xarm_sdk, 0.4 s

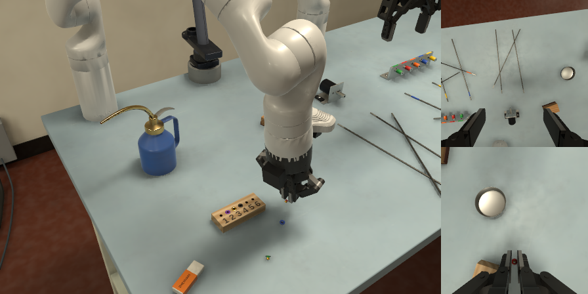R 574 -81 58, -13 22 -97, 91 41 -3, 9. L 460 246 266, 0 0 -100, 0 -100 0, 85. Camera 992 -425 577, -71 34 -62, 44 90 0
right.set_servo_cartesian([574.1, -81.4, 57.7, -178.4, -14.7, 113.8])
right.set_gripper_position(86)
left.set_servo_cartesian([459.8, 246.1, 266.3, 180.0, 0.0, 0.0])
left.set_gripper_position(850)

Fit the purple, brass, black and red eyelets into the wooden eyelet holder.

right.set_servo_cartesian([559.4, -114.2, 69.4, -178.0, -31.3, 116.0])
right.set_gripper_position(63)
left.set_servo_cartesian([459.8, 246.0, 266.5, 180.0, 0.0, 0.0])
